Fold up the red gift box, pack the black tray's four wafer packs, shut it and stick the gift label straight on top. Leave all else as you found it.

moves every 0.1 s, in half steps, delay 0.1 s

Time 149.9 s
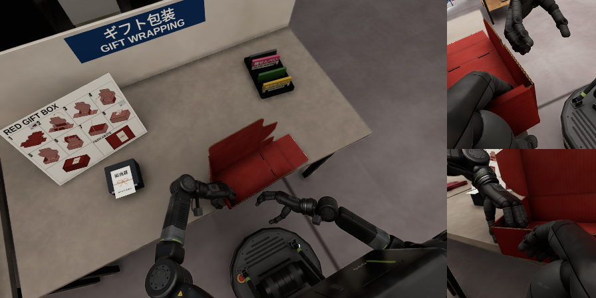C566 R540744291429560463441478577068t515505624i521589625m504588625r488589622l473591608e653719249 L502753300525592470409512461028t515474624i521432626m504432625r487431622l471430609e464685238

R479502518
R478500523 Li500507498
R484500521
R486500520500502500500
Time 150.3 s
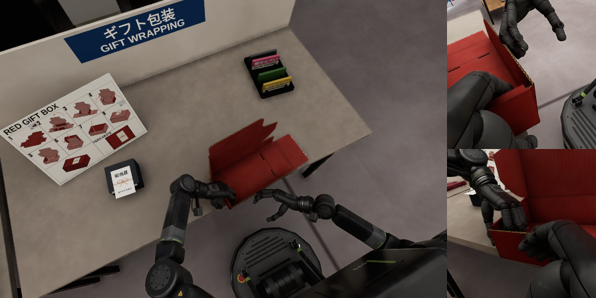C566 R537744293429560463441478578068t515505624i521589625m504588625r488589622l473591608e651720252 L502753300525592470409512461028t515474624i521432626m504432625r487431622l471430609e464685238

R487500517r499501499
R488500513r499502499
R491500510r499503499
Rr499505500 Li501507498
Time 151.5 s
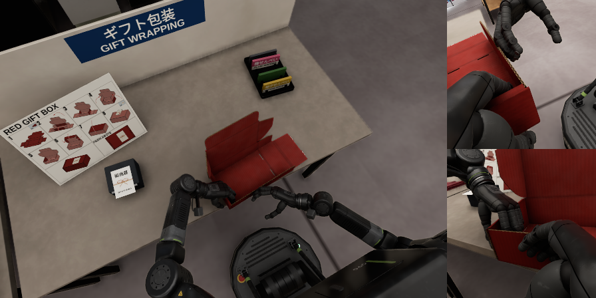C566 R536744295429560463441478578068t515505624i521589625m504589625r487589621l473591608e649721253 L502753300525592470409512461022t515469624i521430625m504432626r487436622l472438609e464685238

Lt500497500l501504500
Lt500497500l501500500
Lt500497500i499500500l502498500
Rr500502500 Lt500497500
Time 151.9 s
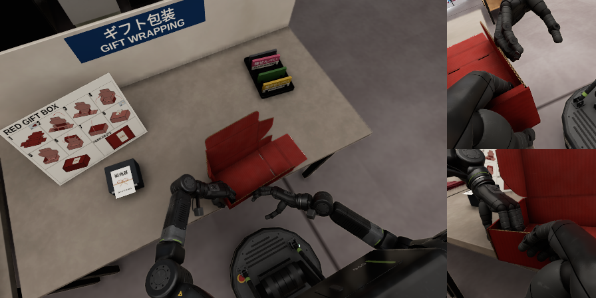C566 R536744295429560463441478578068t515505624i521589625m504589625r487590621l473591608e650721253 L503753300525592470409512461019t515465624i522430625m504432626r487436622l471440609e464685238

L496544476471500497500t500497500
Rr501502500 L496546478470502500500t500497500
L498546477469504503500t500497500
Rr501501500 L498546475469504503500t500497500
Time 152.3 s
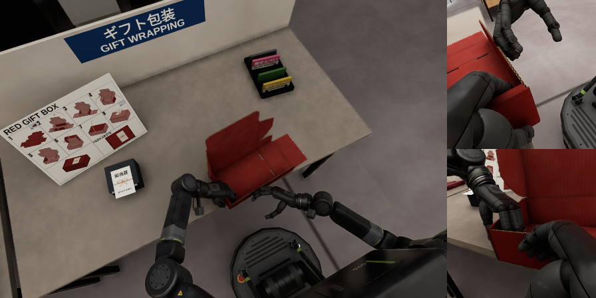C566 R536744295429560463441478578068t515505624i521589625m504589625r487590621l473591608e650721253 L502753300522592469408509461015t515461624i521430625m504432626r487436622l472439609e464685238

L498546477469504503500t500497500
L498544477471504502500t500497500
L498544475472504499500t500498498i500503499m500502499l501497500
Rr500501500 Lt501488494i500509498m500505498r500503499
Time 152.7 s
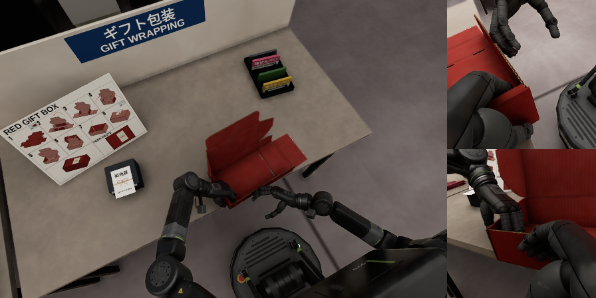C566 R536744296429560463441478578068t515505624i521589625m504589625r488590622l473591608e650721254 L502753300518593467407504463012t516458624i521430625m504432626r487435622l472438609e464684240

Lt503477488i500515496m500508497r501504499l501497500
Lt504473485i500519495m500510497r501505498l501500500
R499498504
R510490503r500501499 Lm501509497r500504499
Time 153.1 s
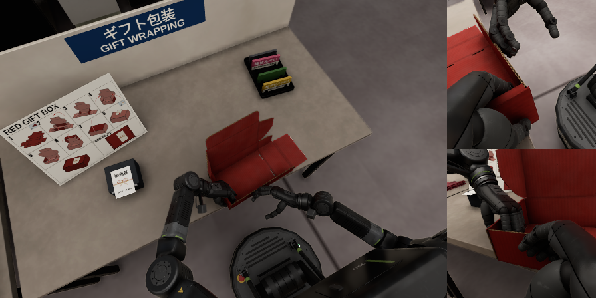C566 R536744296429560463441478577068t515505624i521589625m504589625r488590622l473591608e650721254 L502753300517593466407504463004t516453621i521432625m504434625r488437621l471436609e464684240

R527478503 Li499518494
R550468508497498497500r500499500
R566458519490498495500e557478510 Lr500504499
R576456545482498492500e557474535 L498540475475500496500
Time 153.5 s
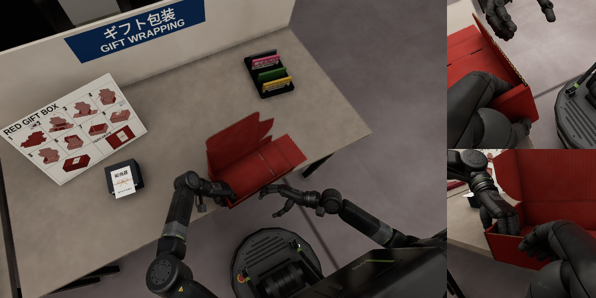C566 R544739297430561462440480577068t515505624i521589625m504589625r488590621l473591608e655719254 L502754300517592466407503464003t517452621i521433625m504435625r487438621l471437609e464684240

R580456569474498488500e558468566
R581456584471496485500e554462585
R577460591471496485500e544460588
R562470601479498484500e523466587
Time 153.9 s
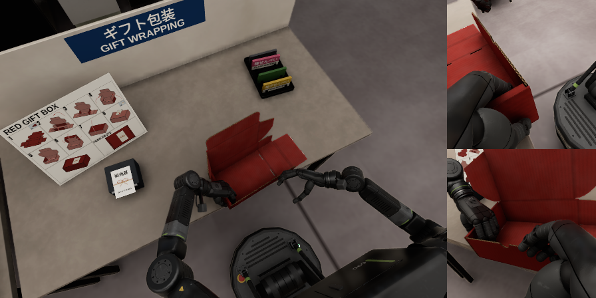C566 R562729310437559450438500578069t515505624i521589625m504589625r488589622l473591608e667712265 L502754300517592465407503464003t517452621i521433625m504435625r487438621l471437609e464684241

R540480611488498485500
R518492621497498486500
R504500624504500488500
R498504624508500487500
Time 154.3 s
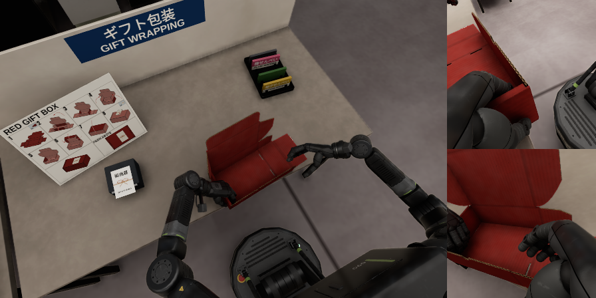C566 R571726337444562445437511577069t515505624i521589625m504589625r488589622l473591608e665706289 L502754300517592465407503464003t517452621i521433625m504435625r487438621l471437609e464684240

R495506623508500487500
R489508617512502485500
R476512604515504484500
R456518584520508480500
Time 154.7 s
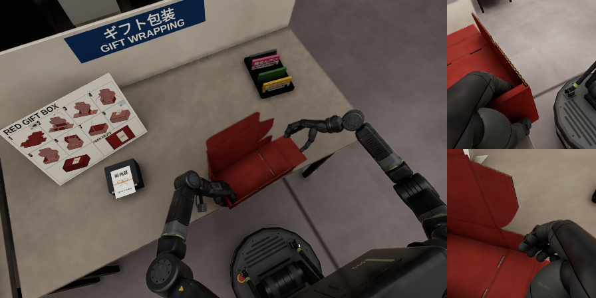C566 R569728362450571450439512578069t515505624i521589625m504589625r488589622l473591608e653701305 L502754300517592465407503464003t517452621i521433625m504435625r487438621l471437609e464684240

R440526564526510478500
R437546533530510477500
R442566504531510478500
R455572469529508479500
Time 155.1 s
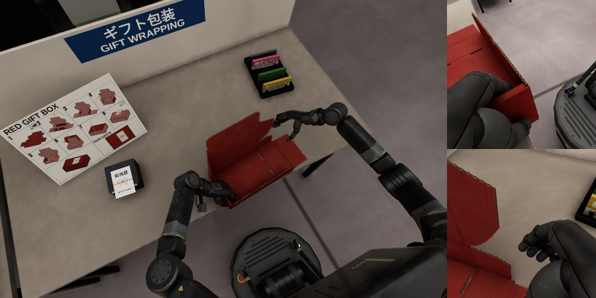C566 R559735371459585466445507583069t515505624i521589625m504589625r488589622l473591608e644701309 L502754300517592465407503464003t517452621i521433625m504435625r487438621l471437609e464684240

R472564440524506479500
R490538419522502477500
R497510410519500476500
R481498411516500473500i500499501
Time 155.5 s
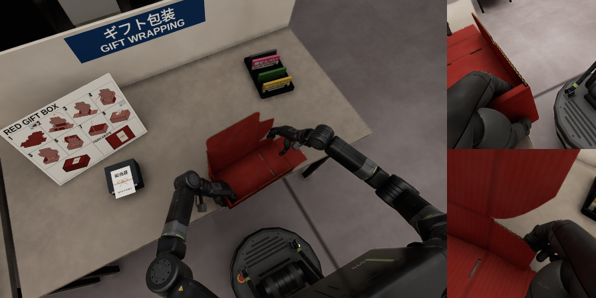C566 R556746359472595483448500586069t515505624i520590625m504589625r488589622l473591608e644707302 L502754300517592465407503464003t517452621i521433625m504435625r487438621l471437609e464684240

R456496418514500474500i501498501
R431498431512498479500
R422500447507498483500
R432502465504498488500
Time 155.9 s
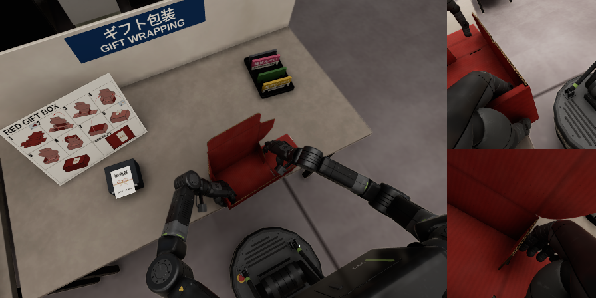C566 R547745343488599493449500586069t515505624i520589626m504589625r488589622l473591608e639712296 L502754300517592465407503464003t517452621i521433625m504435625r487438621l471437609e464684240

R452502479504500492500i501499500
R476502492i501500500
hold
Ri501501500
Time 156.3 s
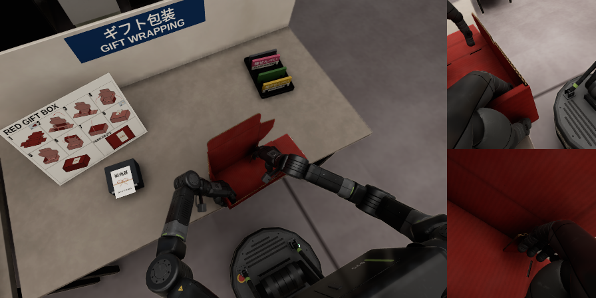C566 R539746339493600495449500586068t515505624i521587626m504589625r488589622l473591608e628714295 L502754300517592465407503464003t517452621i521432625m504435625r487438621l471437609e464684240

hold
R496500501
Ri500502499
R500494500497498499500
R506480498494498494500
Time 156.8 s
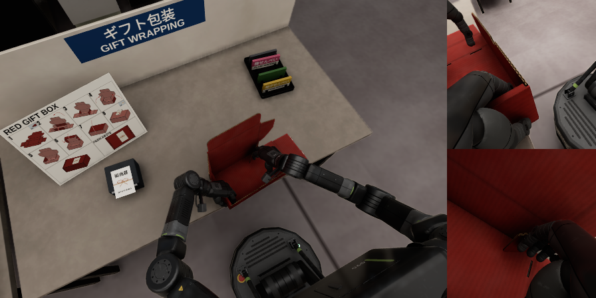C566 R539746339493600495448501586068t515505624i522588625m504589625r488589622l473591608e628714295 L502754300517592465407503464003t517452621i521432625m504435625r487438621l471437609e464684240

R520462495490498489500i499501500
R535444492486498486500
R561448487
R590468485501500497500
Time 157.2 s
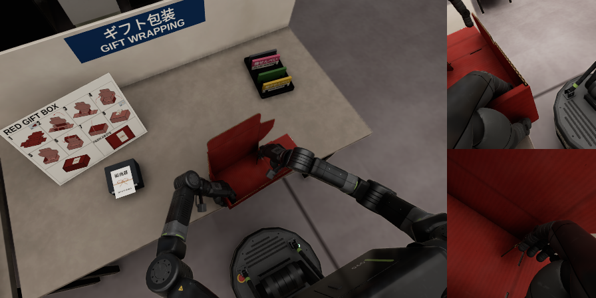C566 R547735337500599488448510585069t515505624i521589625m504589625r488589622l473591608e631711299 L502754300517592465407503464003t517452621i521432625m504435625r487438621l471437609e464684240

R600508488510500505500
R585548501519502510500i500499500
R546564522517502507500
R502552546511500500500
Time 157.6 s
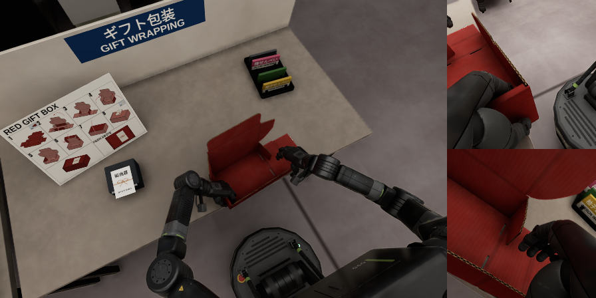C566 R565742337495600498448499586068t515505624i521588625m504589625r488589622l473591608e651712291 L502754300517592465407503464003t517452621i521433625m504435625r487438621l471437609e464684240

R461530557504500494500t500496500i500504500m500503500r500504500l500503499
R435512551499500492500
R429502528499500492500t500496500i500504500m500504500r500504500l500503499
R435500502
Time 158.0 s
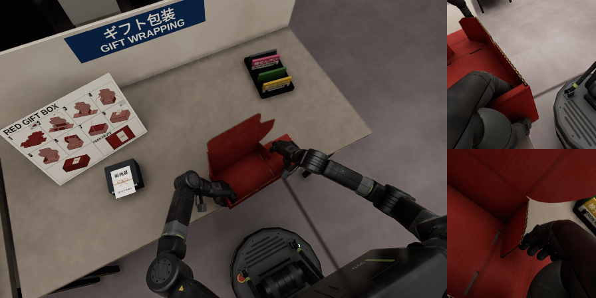C566 R556746346499600499448500585077t513500624i521592625m504592625r488593622l473594607e643712295 L502754300517592465407503464003t517452621i521432625m504435625r487438621l471437609e464684240

R444500486t503496500i500504500m500504500r500504500l500503499
R453500481i500504500
R457500479t504495500i501507500m500505500r500505500l499504498
R460500478t504496500
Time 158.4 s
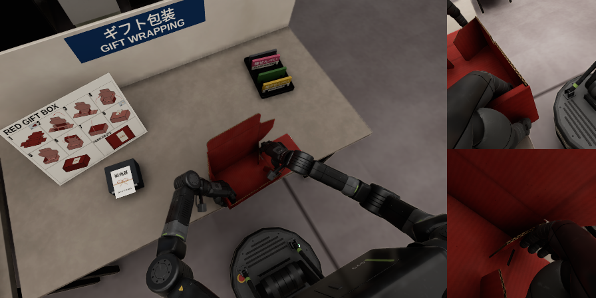C566 R545746343500600500448500585086t514496624i520597625m504597625r488597622l473596606e630713296 L502754300517592465407503464003t517452621i521432625m504435625r487438621l471437609e464684240

R462500477t504494500i501506500m500504500r500504500l499505498
R465500479t503494499i501505499m500504500r500504500e474500499
R465500479t502495499i501505499
R469500484r500501500
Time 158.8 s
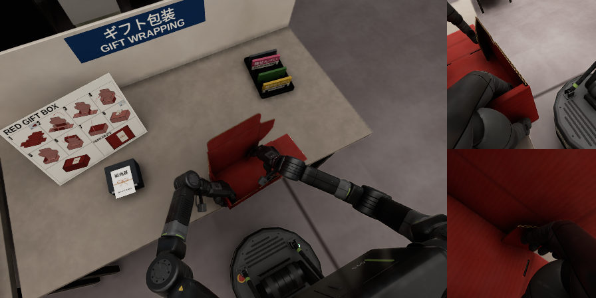C566 R538746339500600500448500585096t516491624i521602625m504601625r487602622l472599605e625714295 L502754300517592465407503464003t517452621i521432625m504435625r487438621l471437609e464684240

R480496490t501495498m500504500r500503500l500504498
R498486501500500500500t500496498i500501500m500504500
R516472509501500502500m500504500
R527460516503500501500t498502501i499497501m501500500
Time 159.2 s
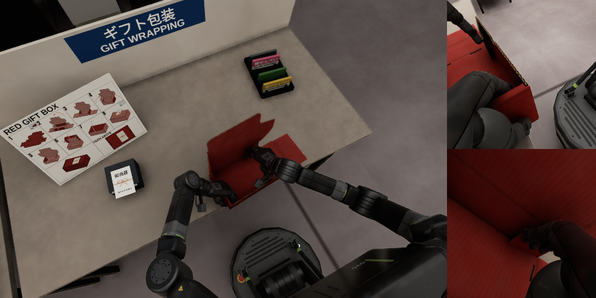C566 R536744337500600500448500585096t517487622i522605625m504604626r487605622l472603603e622714295 L502754300517592465407503464003t517452621i521432625m504435625r487438621l471437609e464684240

R533452514505500502500t499512503i499493502m500496500
R536454506506502504500t499522505i499489503m500493501
R542464493508504506500t500521503
R545478477513508508500t500491498i500507498m500504499
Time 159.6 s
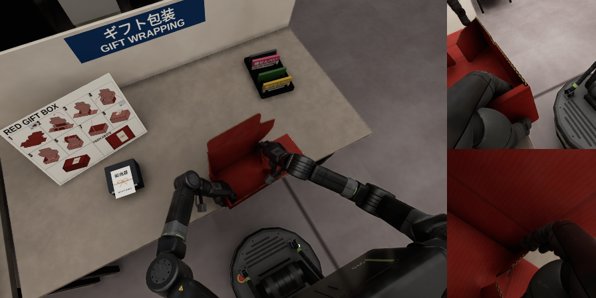C566 R544734339497600504449495586080t515503626i521596627m504600626r487605622l472603603e628713296 L502754300517592465407503464003t517452621i521432625m504435625r487438621l471437609e464684240

R540488471515508507500m500506499
R533494473513508506500
R518496485508504504500
R506500494
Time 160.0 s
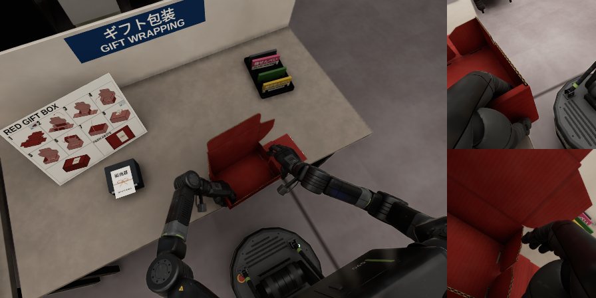C566 R552731334492599514455484588096t515491624i521604625m504604625r487605622l472603603e638715290 L502754300517592465407503464003t517452621i521432625m504435625r487438621l471437609e464684240

Rt500499500
hold
hold
R513498508t500497499i500503499m500503499r500503499l500502499 L497532480480500497500
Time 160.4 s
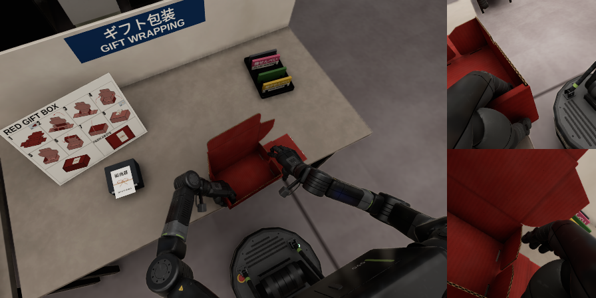C566 R552731333492599515454483587096t515489624i521604625m504605625r487605622l472603603e640715289 L502754300517592465407503464003t517452621i521432625m504435625r487438621l471437609e464684240

R534498511500502500500i500502499r500502499e537490504 L498524484484500497500
R561502510503504501500t500492496i500507496m500508497r500507496l500506495 L502516487489500498500
R579512501507506502500t500488494i500515492m500512494r500508495l501507495 L503508490493500498500e502500506
R587536475515512505500t498490494i500511493m500510494r500509495 L510504488493504498500e503498508
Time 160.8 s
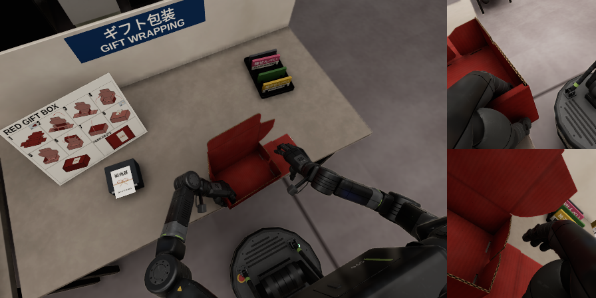C566 R562732335492598516456482588096t515483621i521609622m504611623r487611619l472607601e647714289 L502754300516593466407503464003t517452621i521432625m504435625r487438621l472437609e464684240

R587558447524518508500t498493496r500507496 L517502483495510498500
R588572432529522509500l499505496 L522502479495514498500
R583572430529522509500t500498498l499505496e572480374 L520502480496514499500
R578570434527520510500t502500499e556474389 L514500486t501476486i500520494r500501500
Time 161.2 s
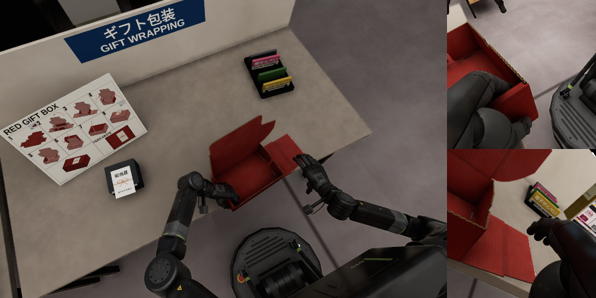C566 R580744325490593534470464588096t513474616i521618616m504619618r487619614l472614595e668712269 L506754297515592465404504471003t518451621i521431625m504435625r487440621l472436609e464683240

R571564443526518508500e538476406
R553548458519514506500t501501500
R532532471512510504500
R514514486
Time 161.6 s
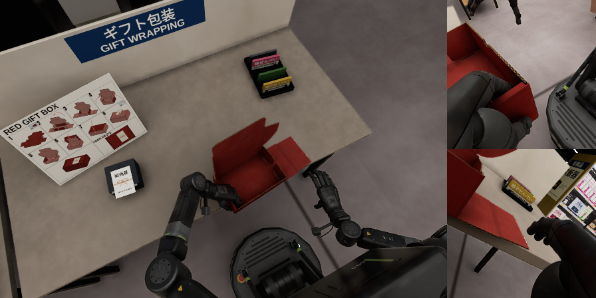C566 R593756315489586550482449584096t515475616i521618616m504619618r487619614l472616593e677707249 L507754296514592464404504473003t518451621i521431625m504435625r487440621l472436609e464684240

R505506496502502499500
R501500502
hold
hold
hold
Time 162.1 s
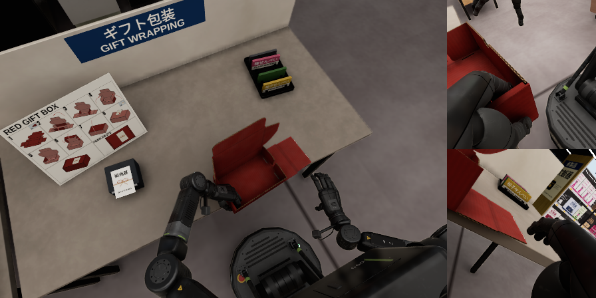C566 R595757314490585552484447584096t515475616i521618616m504619618r487619614l472616593e677706247 L507754296514592464404504473003t518451621i521431625m504435625r487440621l472436609e464684240

R503498501
hold
hold
R500500500
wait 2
R496494512495498498500
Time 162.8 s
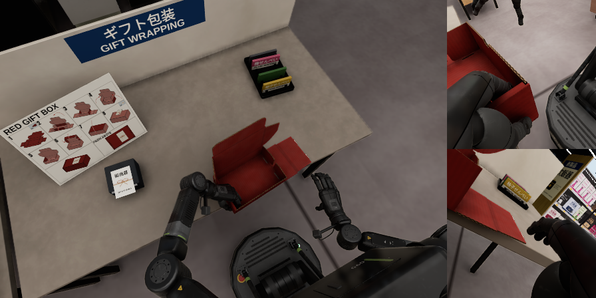C566 R595757314490585552484447584096t515475616i521618616m504619618r487619614l472616593e677706247 L507754296514592464404504473003t518451621i521431625m504435625r487440621l472436609e464684240

R490488525487494494500
R482478545476488492500
R476470557468482488500 Lt500476486i499520493r501500500
R469464568463478486500e497492622
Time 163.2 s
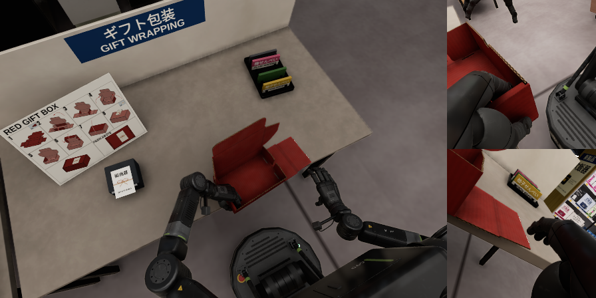C566 R593754320491591540476459588096t515475616i521618616m504619618r487619614l472616593e677706253 L507754296514592464404504473003t518451621i521431625m504435625r487439621l472436609e464684240

R466462572459478485500e485486637
R465462574455476482500e471480640 Lt499476486r500502500
R464462577453476483500e457474634
R458470583459478485500
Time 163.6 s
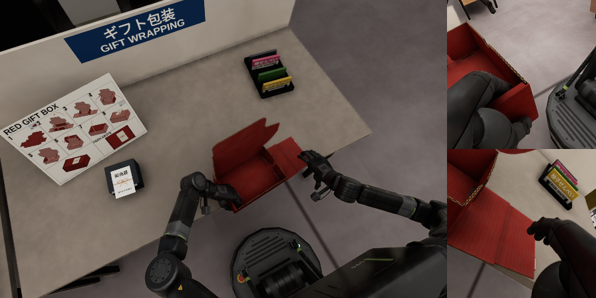C566 R586747334499599511458490590096t515475616i521618616m504619618r487619614l472616593e674704280 L507754296514592464404504473003t518451621i520431625m504435625r488439621l472436609e464683240

R448484591466482489500 Lr499500500
R442506587476488494500 Lt499479489i500517495m500507497
R443520578 L499502498t499477487i500519494m500508497
R456532556498498501500 Lt500476486r500501500
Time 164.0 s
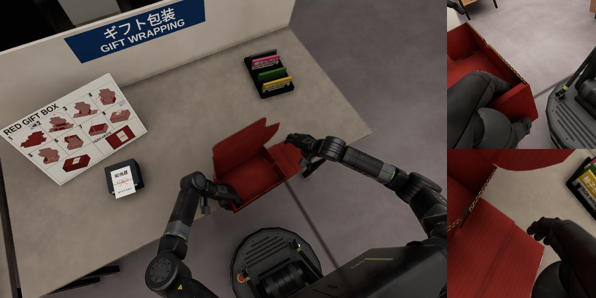C566 R575746352507599488448513584096t515475616i521618616m504619618r487619614l472616593e658701301 L507754296514592464404504473003t517451621i520431625m504435625r488439621l472436609e464683240

R477538530
R491540510
R499538498
R508528487
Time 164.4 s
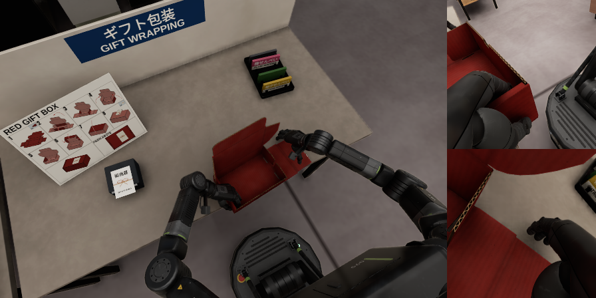C566 R571754358507599488448514584096t515475616i521618616m504619618r487619614l472616593e649703304 L507754296514592464404504473003t518451621i520431625m504435625r488439621l472436609e464683240

R517512477502504499500
R523504470502506499500
R525502468500510500500
R523500470497512499500m500497501
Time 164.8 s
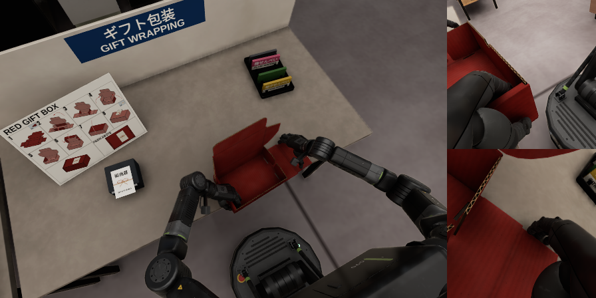C566 R574756354506599490450512586096t515475616i521619616m504621617r487619614l472616593e652705301 L507754296514592464404504473003t518452621i520432625m504435625r488439621l472436609e464683240

R522500473497510499500
R516500479497508499500m500496501
Ri500499501
Rm499496501
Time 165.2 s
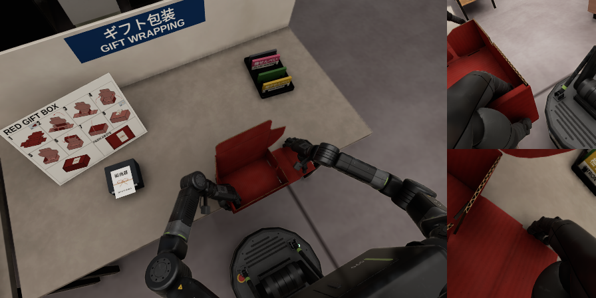C566 R577756350505599489456512589096t515475615i521619616m504621617r487619614l472616593e656705297 L507754296513592463403503474003t517452621i521433625m504435625r488438621l472436609e464683240

R502502499500500500500i500498501m499495502
hold
hold
L500498500500500500500
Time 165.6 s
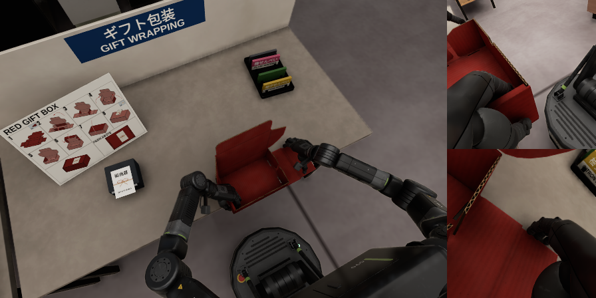C566 R577756350505599489456512589096t515475615i521618616m504620617r487619614l472616593e656705297 L507754296513592463403503474003t517452621i521433625m504435625r488438621l472436609e464683241

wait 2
R503500497m499496502
hold
R501498497m499495502 Lt499486493i500510497m501504498r500501500
R502494499 Lt500499500i500501500m500501500r500501500
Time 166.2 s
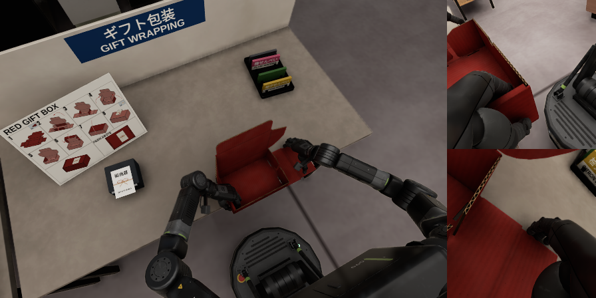C566 R577756350505599489456512589096t515475616i521618617m504619618r487619614l472616593e656705297 L507754296512592463403503475003t517452621i521432625m504435625r488438622l472436609e464683241

R501484502 Lt500501500i500499500m500499500r500499500l500499500
R498470505i500501500 Lt500501500i500498500m500498500r500498500l500498500
R498466501504502501500m500501499 Lt500501500i500498500m500498500r500497500l500497500
R504472488511504502500m501504499 Lt500502500i500498500m500497500r500497500l500497500
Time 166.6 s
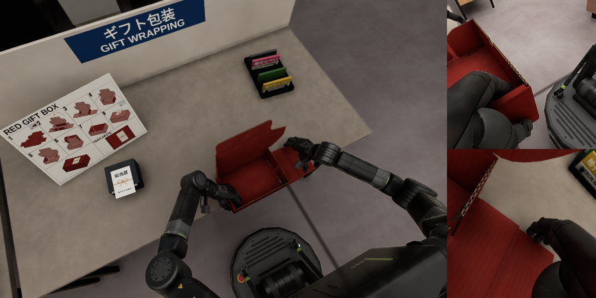C566 R577753350505599489456512589096t515475616i521618617m503615619r487619614l472616593e656705298 L507754296512592463403503475008t517454622i521430625m504433625r488437622l472435609e464683241

R511486473519508506500m501504499 Lt499513501i500496500m500496500r500495500l500495500
R518502462525510510500 Lt498518502i500497500m500498500
R522514454529510511500m500501499 L501496497500494500500i501500500m500501500
R523518451531510510500 L502490495502486499500i500503500
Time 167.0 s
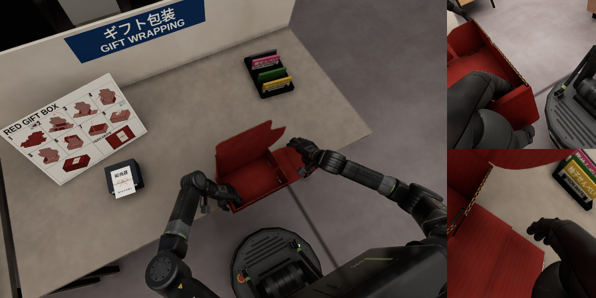C566 R579750346501600501460499592096t515475616i521619617m504619618r487619614l472616593e662706292 L507754296513592463403503475022t516466623i521427625m504430625r488432622l472430609e464683241

R522518450531512510500 L504482494506480500500t499503500i500504500
R520518450531512510500 L504470494511472500500i500504500m500501500
R521520452531512510500 L504456494517472505500t500507500i500497500m500495500r500495500l500494500
R521520452531512510500e516508414 L504440494524482513500m500494500r500494500
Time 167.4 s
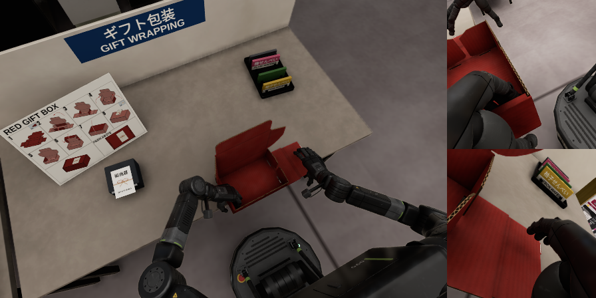C566 R584754337494597524469475592096t515475616i521619617m504619617r487619614l472616593e669709274 L507750296517594469408504461027t515473624i521431625m504432625r488431622l472430609e460682233

R525522451531512510500 L506426498533492520500m500496500r500496500
R526522448529510511500 L509412501539498526500t500507500i500493500m500493500r500493500l501493500
R526520448524508508500 L524422519540498528500t500512500i500489500m500489500r500489500l501489500
R525514446514504503500 L552454556532494523500t500512500i500489500m500489500r500489500
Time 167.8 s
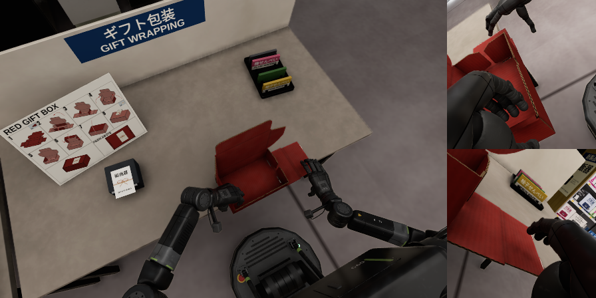C566 R589759327490589545479454586096t515475616i521619617m504619617r487619614l472616593e671710256 L508736296506600492411502454041t515481624i521425626m504425625r488424622l472422609e452673222

R522510456507502502500 L566496578520492514500e526512573
R521510465 L564528579514492510500
R516508473 L546554558509494507500l500499500
R510504480 L522578526
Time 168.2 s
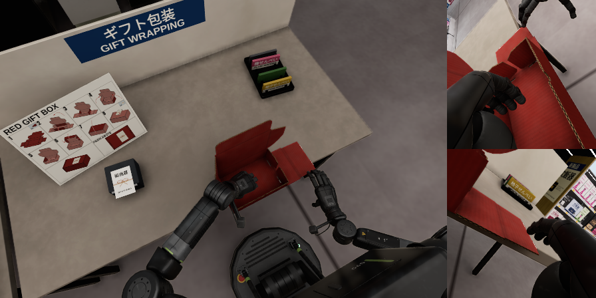C566 R594761317489585552483447583096t515475616i521619617m504619617r487619614l472616593e674708246 L519732310493599510414499449063t515492624i521414626m504414625r488414622l473413609e456674233

R506500487 L504588505l500499500
R502500493 L499588496l500499500
L499570498
L500550500
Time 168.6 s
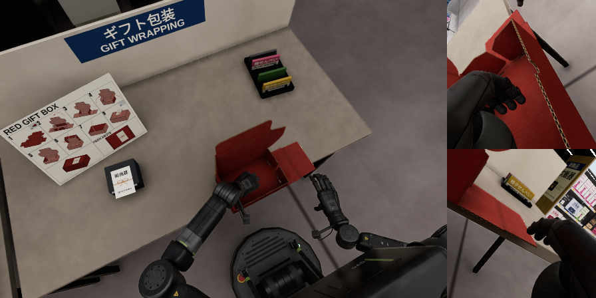C566 R595762314489585552483447583096t515475616i521619617m504619617r487619614l472616593e675707244 L522749313491599512414498448064t515493624i521414626m504414625r488414622l473411609e461683236

L498534501
L500528500
L497532497
Li500496501
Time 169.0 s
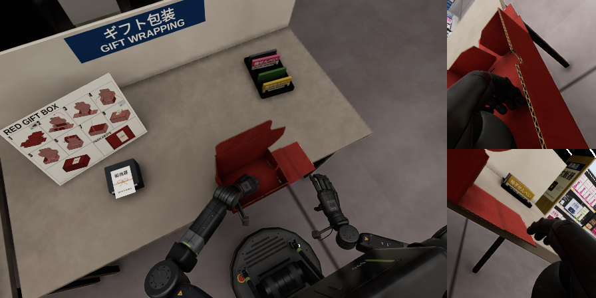C566 R595762314489585552483447583096t515475616i521619617m504619617r487619614l472616593e675707244 L523755314493599513414501449062t515493624i521417625m504414625r488414622l473411609e463686236

L492532496i501494501
Li501493501
Lt500499501
L492532496i501491501
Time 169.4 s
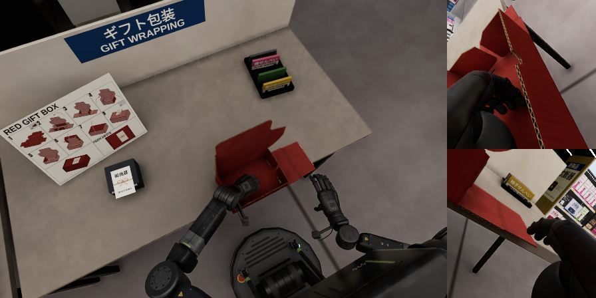C566 R595762314489585552482447583096t515475616i521619617m504619617r487619614l472616593e675707244 L523755314493599514414501449062t515493624i521418625m504414625r488414622l473411609e464686236

R499502503t500498499i500502498m500502499r500502498l500501499 Lt500499501
R500514500l500502498 Lt500499500i501490500
R501530496t500498499m500502499 Li501489500
R499554492e487510500 Li501488500
R499574492t500498498i500502498m500502498r500502499l499502498e478518504 Li501488500
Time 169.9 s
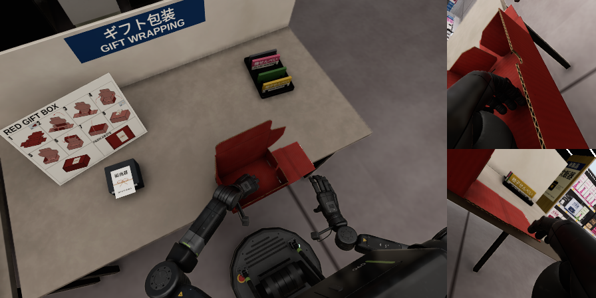C566 R595766313489585552483447583096t515473615i521620615m504621616r487621612l472617592e674707244 L523755314493599514414501449062t515493624i521417625m504414625r488414622l473411609e464686236

R496572506t500496497i500503497m500503497r500504498l499503497e471522508 Li501487500
R489558523i500503498r500503498e467522514
R482532538t500498499e471520519 Li501486499
R479508543497500499500e480514520 Lt499500500
